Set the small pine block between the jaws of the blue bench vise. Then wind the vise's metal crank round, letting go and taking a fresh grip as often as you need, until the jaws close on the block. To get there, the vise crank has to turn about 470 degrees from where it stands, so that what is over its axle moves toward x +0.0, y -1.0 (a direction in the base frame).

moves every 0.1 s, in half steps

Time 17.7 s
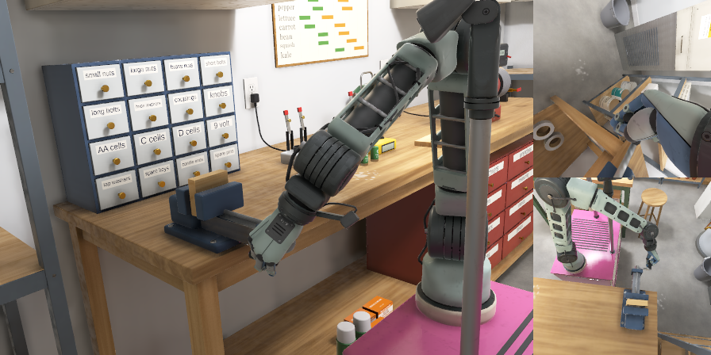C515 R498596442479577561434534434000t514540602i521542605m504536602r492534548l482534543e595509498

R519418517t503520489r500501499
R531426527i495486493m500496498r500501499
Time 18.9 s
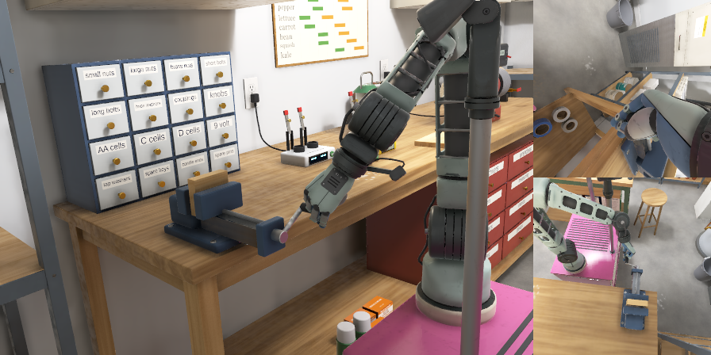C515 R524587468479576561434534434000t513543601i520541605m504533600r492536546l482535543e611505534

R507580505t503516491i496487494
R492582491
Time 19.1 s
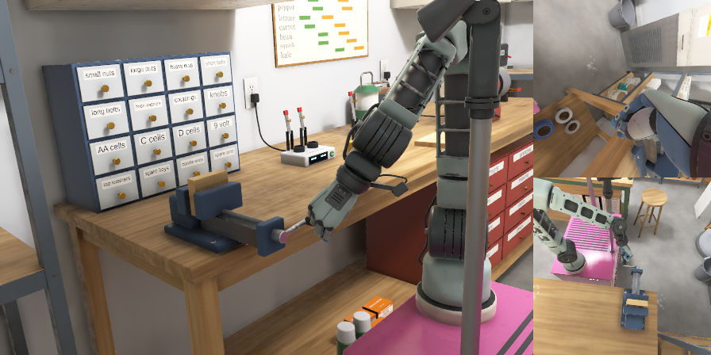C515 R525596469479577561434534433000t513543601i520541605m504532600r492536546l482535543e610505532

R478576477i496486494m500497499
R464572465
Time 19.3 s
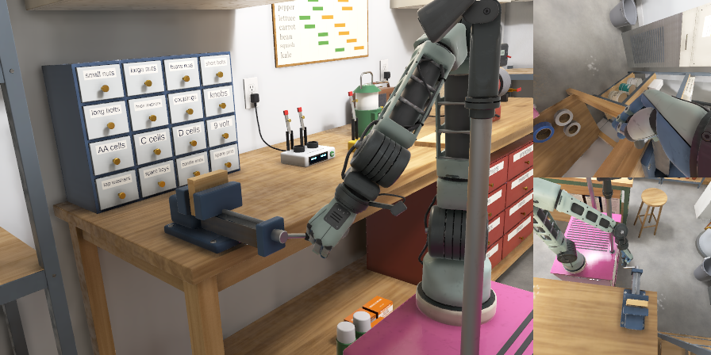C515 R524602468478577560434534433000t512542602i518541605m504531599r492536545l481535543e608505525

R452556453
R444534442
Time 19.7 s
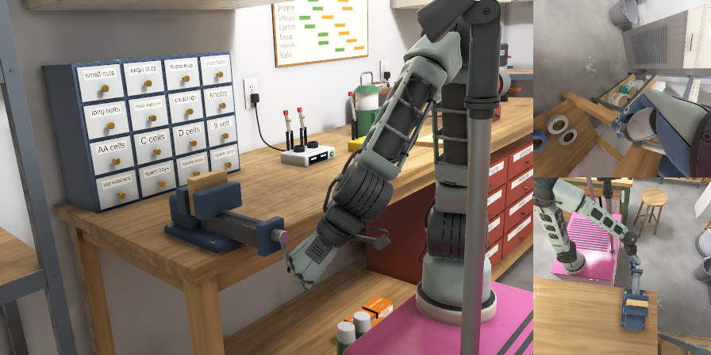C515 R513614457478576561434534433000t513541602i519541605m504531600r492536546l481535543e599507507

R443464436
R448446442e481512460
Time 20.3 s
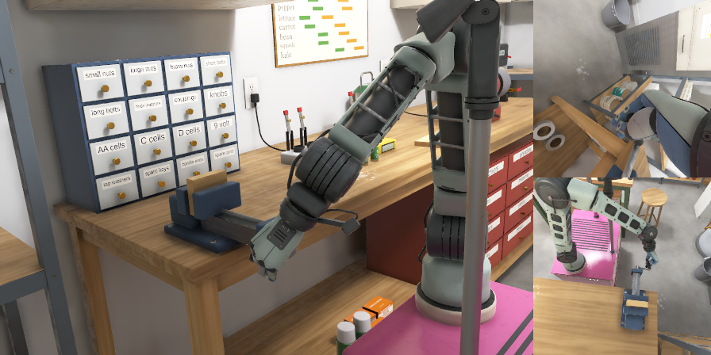C515 R499597442479577561433535434000t513543601i520542606m504532600r492536546l481535543e594509499

R506436501
R509448505t504518490i496487494
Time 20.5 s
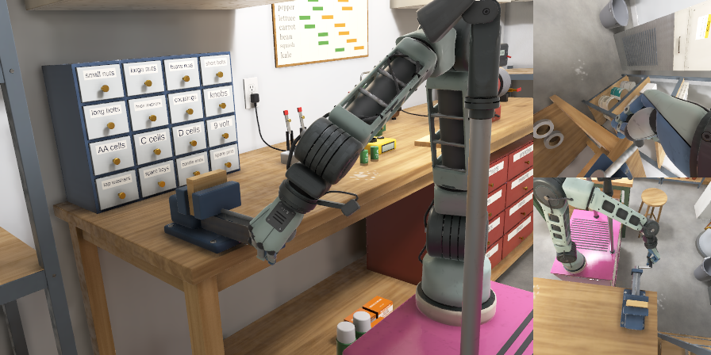C515 R499590442479577561434534434000t513542602i520541605m504532600r492536546l481535543e595509501

R509458505m500497499
R511458506498500500500t502517490i494484492
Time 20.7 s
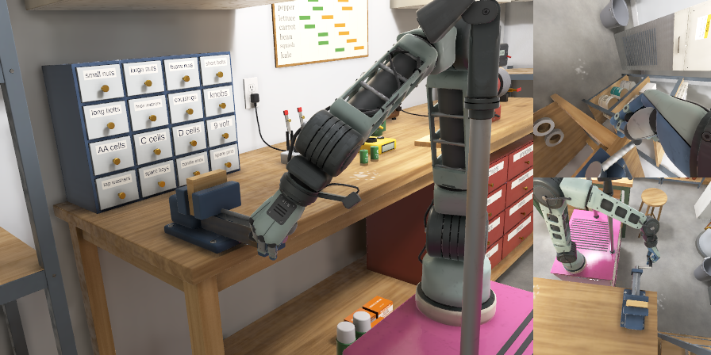C515 R500588443479576561434535434000t515543601i522544606m505533601r492536546l481535543e596508502

R511460504t501515491i492484493m499494496
R507464503m499490494
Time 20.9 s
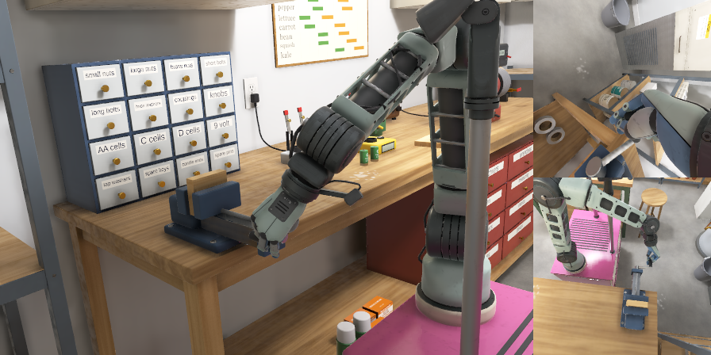C515 R501587443480575562434536435000t516547600i525546606m505540605r492536546l481535543e596508503

hold
hold
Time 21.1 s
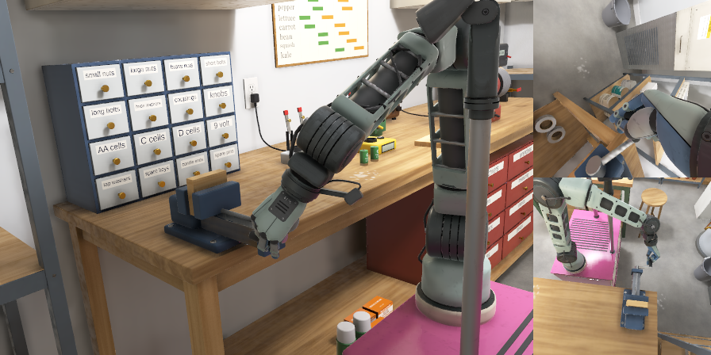C515 R501587443480575563434537435000t516547599i525547607m505541605r492536546l481535543e596508503

R498486502t500508495i493486495m499490494
R496492501t500502499i498496499m500497499
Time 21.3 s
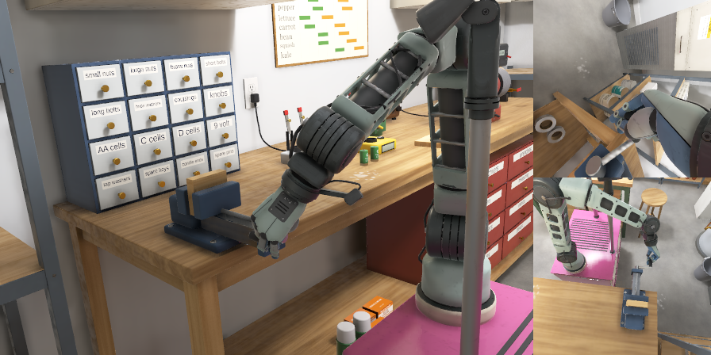C515 R500587443480575563434537435000t516547600i525546606m505539605r492536546l481535543e596508503

Rt500499500i501503500m500502500
Rt500498500i501505501m500504501
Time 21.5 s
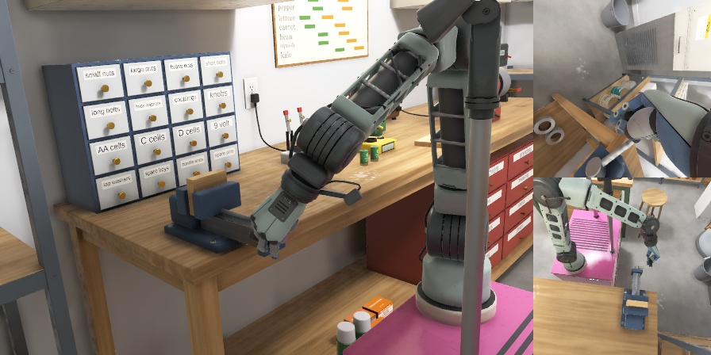C515 R500587443479576562434536434000t516545600i526548607m505541606r492536546l481535543e596508503

Rt499497500i500504500m500503500
Rt499496500i499504499m500504499
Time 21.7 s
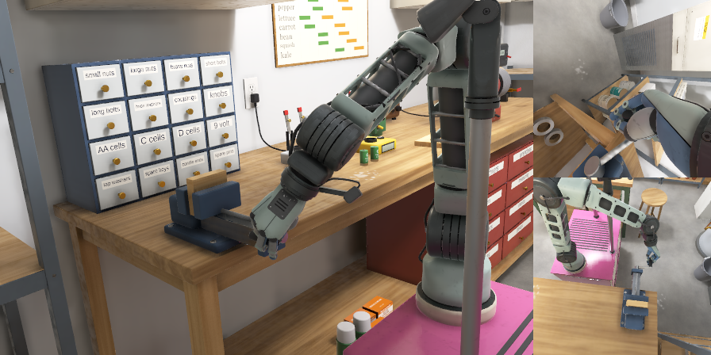C515 R500586443479576561434535434000t516544600i527551607m505545606r492536546l481535543e596508503

R500498500t498484503i496507499m500510499r500500503l500499501
Rt497481504i495505499m500511499r500497504l501498503
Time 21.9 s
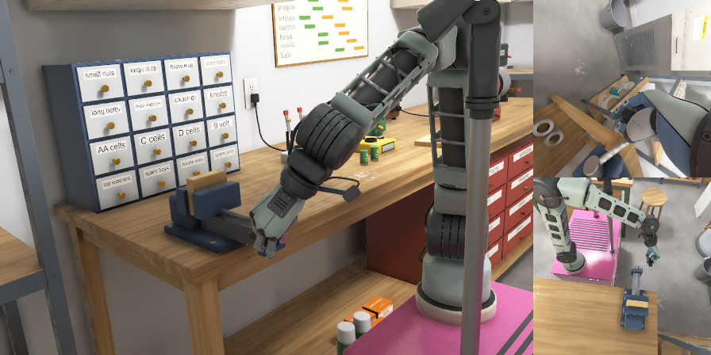C515 R500586444479577561434534433000t515539601i525554606m505549605r492536547l481535543e596508504

Rt497487503i496501499m500509499r500498506l501498505
Rm500502500r500499503l500500503
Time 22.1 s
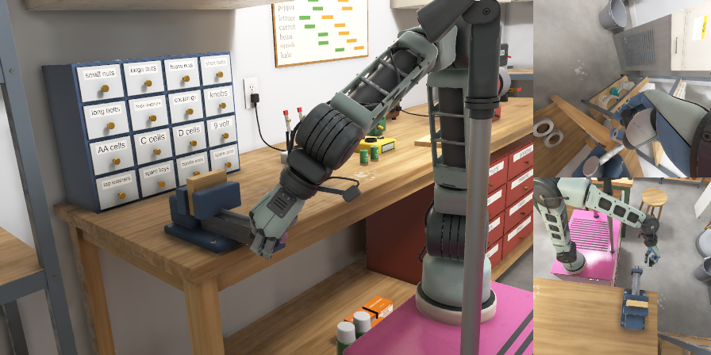C515 R500586443479577560434534433017t513527604i522556606m505556605r492534551l482533546e596508504

Rt499499501i499498500m500498500r500500502l500500503
Rr500500502
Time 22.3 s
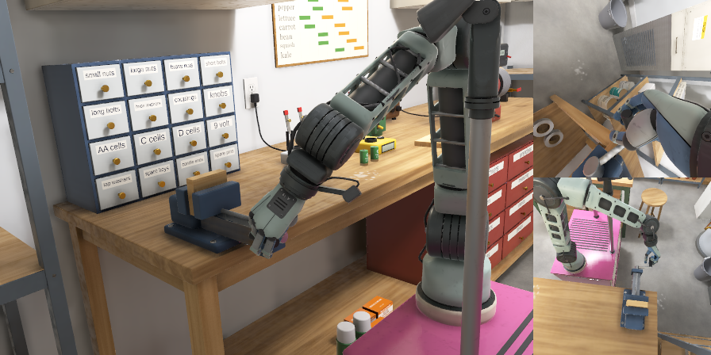C515 R500586443479577560434534433017t513526604i521555605m505556605r492534552l482534548e596508504

Rt500499500i499499500
Rr500500502l500500501e493500505
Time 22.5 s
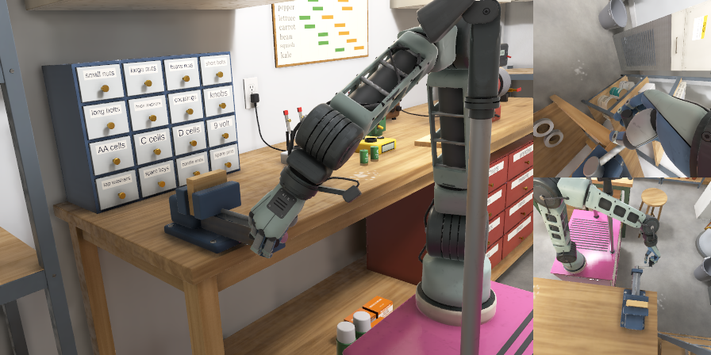C515 R500586443479577560434534433016t513526604i520554605m505554605r492534554l482533549e596508503

Rr500500502
Re489500510
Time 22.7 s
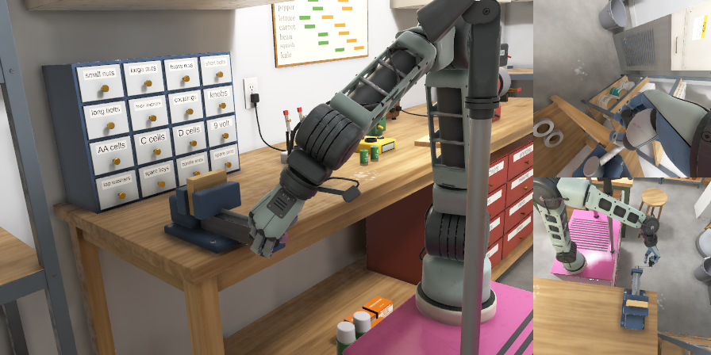C515 R500586444479577560434534434017t513525604i520554605m505554605r492534555l482533549e595508504

Rl501499501
Re487500510
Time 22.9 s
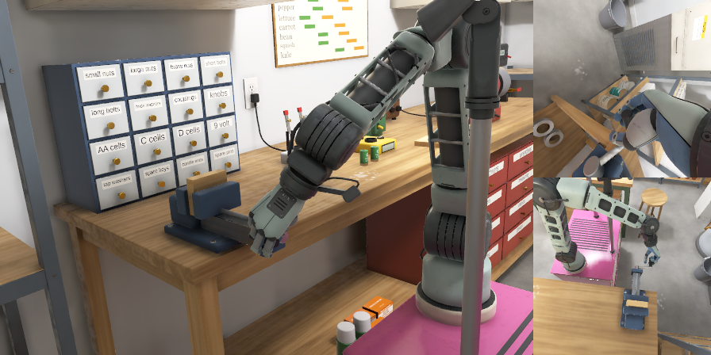C515 R500586444479577560434534433017t512525604i520554605m505554605r492534555l482533549e594508505

hold
Re487500510
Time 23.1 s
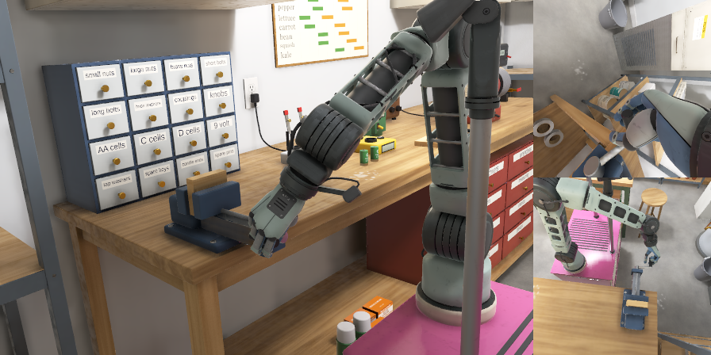C515 R500586444479577560433534434017t512525604i520554605m505554605r492534556l482533550e593508506

hold
Re487500510
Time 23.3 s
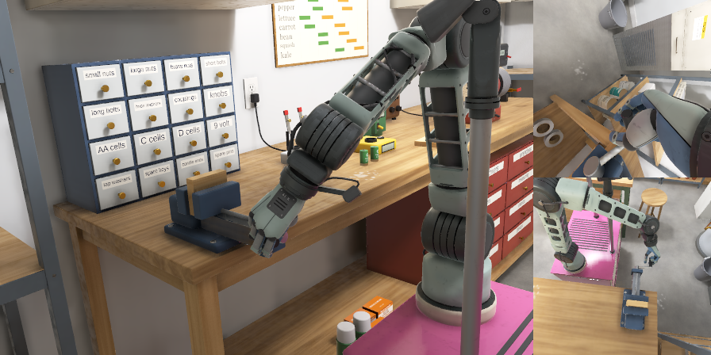C515 R500586444479577560434534433017t512525604i520554605m505554605r492534556l483533550e592508507

hold
Re487500510
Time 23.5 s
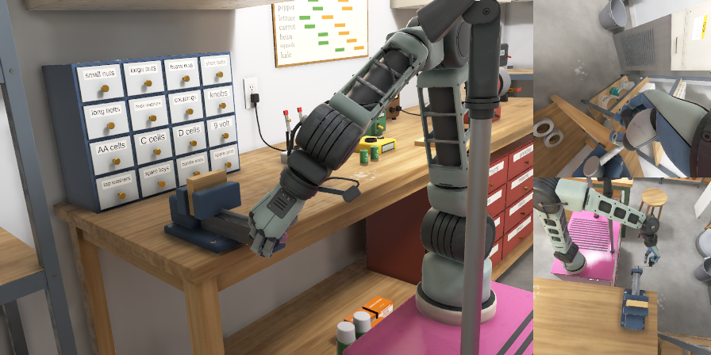C515 R500586444479577560434534434017t512525604i520554605m505554605r492534556l483533550e591508508

hold
R502498500t500496500i500503500m500503500e485502510
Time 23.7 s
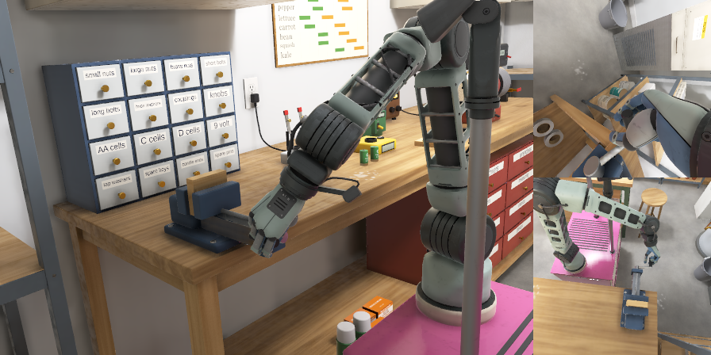C515 R500586444479577560434534434017t512525604i520554605m505554605r492534556l483533550e590508509

R510496488t500488500i500512500m500512500
R519494481t500482500i500518500m500518500
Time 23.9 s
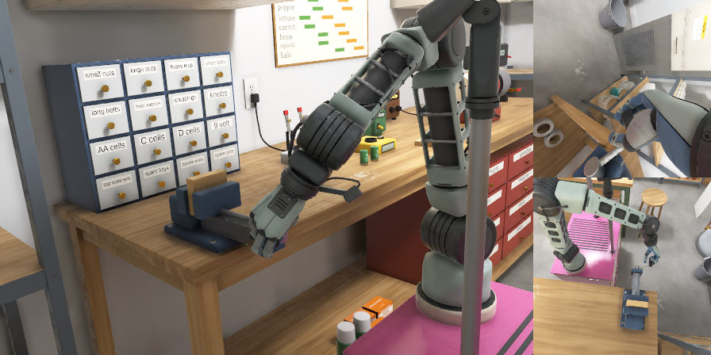C515 R500586443479577560434534433020t512523604i520556605m505556605r492534556l483533550e588508510

R534492462i500514500m500514500
R545490452t500492500
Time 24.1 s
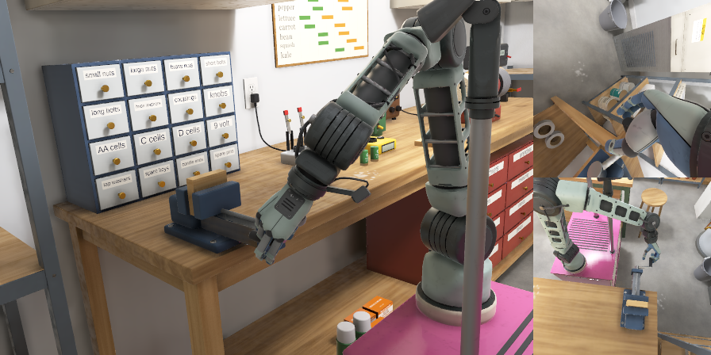C515 R504585439479577560434534433048t512509604i520570605m505570605r492534556l483533550e588508509

R552488445
R552488445
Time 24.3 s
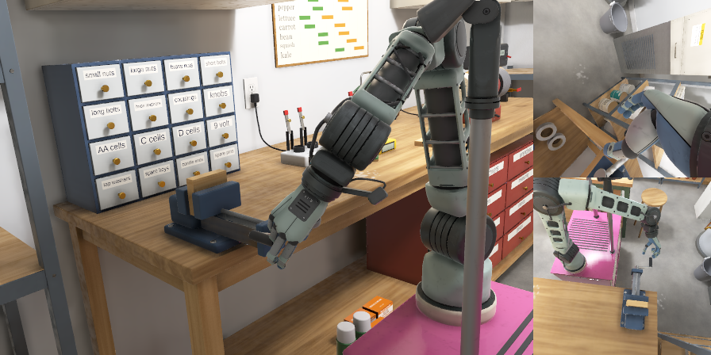C515 R508585434479577560434534433052t512507604i520571605m505572605r492534556l483533550e588508508

R543490453
R535492464
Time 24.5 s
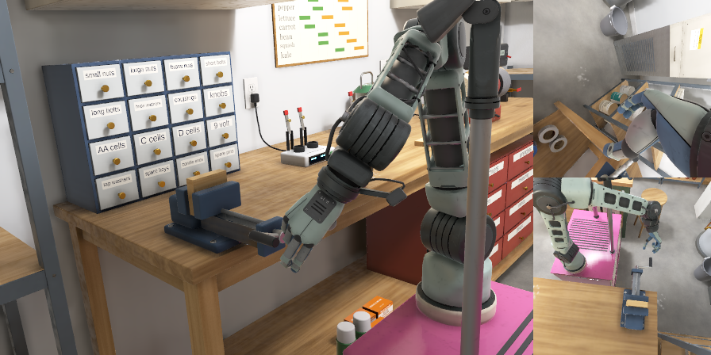C515 R514583427479577560434534433053t512507604i520572605m505572605r492534556l483533550e588509506

R521494478
hold
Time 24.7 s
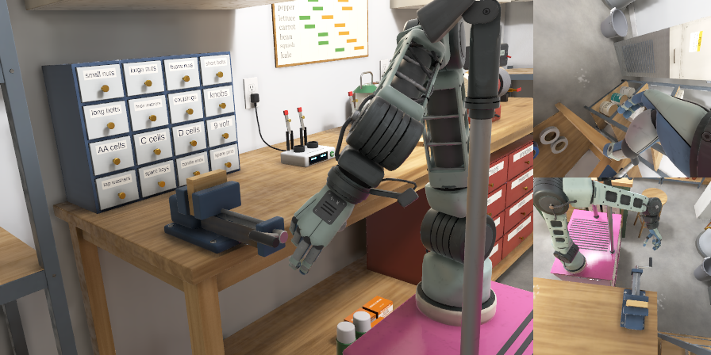C515 R517583425479577560434534433053t512507604i520572605m505572605r492534556l483533550e588509505

hold
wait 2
R502500502
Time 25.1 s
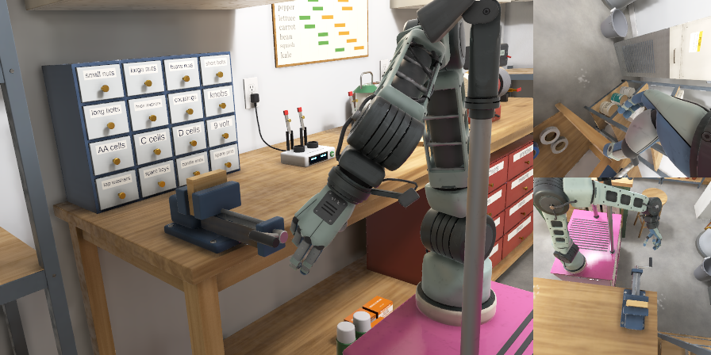C515 R517583425479577560434534433053t512507604i520572605m505572605r492534556l483533550e588509505

R503500504
hold
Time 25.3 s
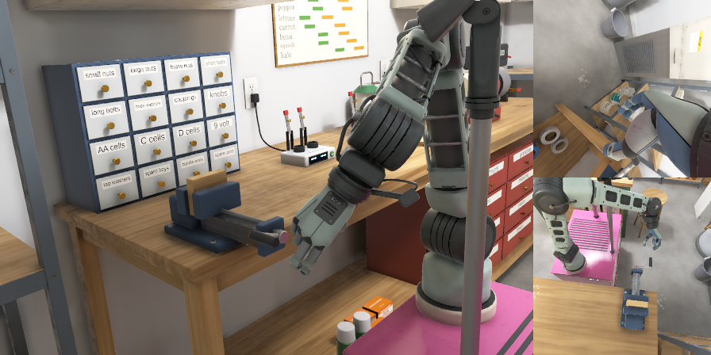C515 R517583425479577560434534433053t512507604i520572605m505572605r492534556l483533550e588509505

hold
hold
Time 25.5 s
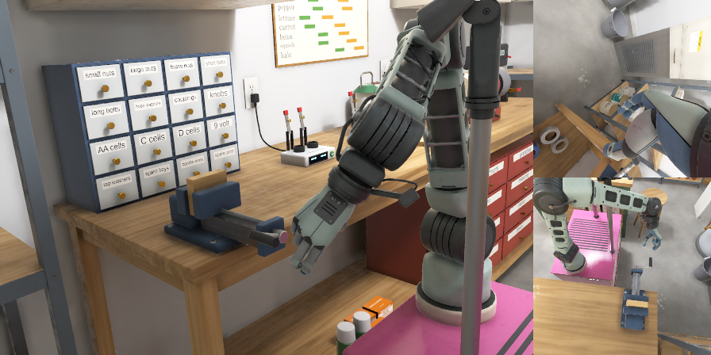C515 R517583425479577560434534433053t512507604i520572605m505572605r492534556l483533550e588509505

hold
hold
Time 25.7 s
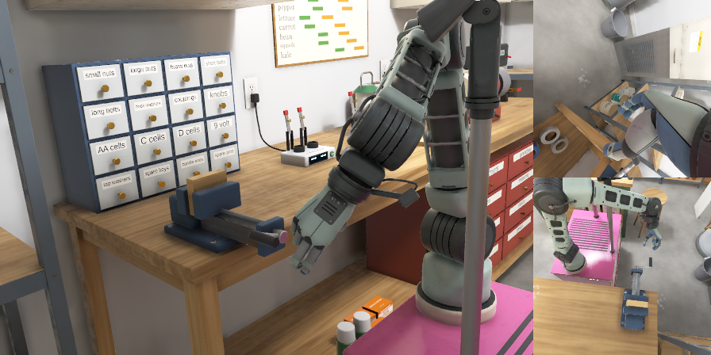C515 R517583425479577560434534433053t512507604i520572605m505572605r492534556l483533550e588509505

hold
hold
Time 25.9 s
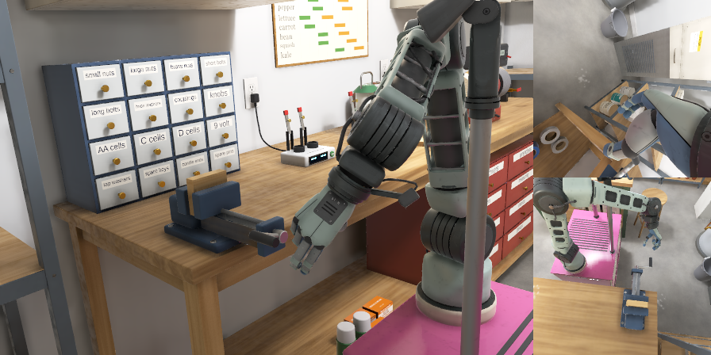C515 R517583425479577560434534433053t512507604i520572605m505572605r492534556l483533550e588509505

hold
hold
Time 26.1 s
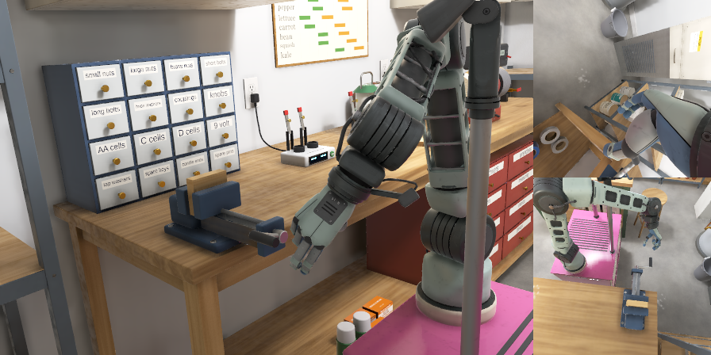C515 R517583425479577560434534433053t512507604i520572605m505572605r492534556l483533550e588509505

done
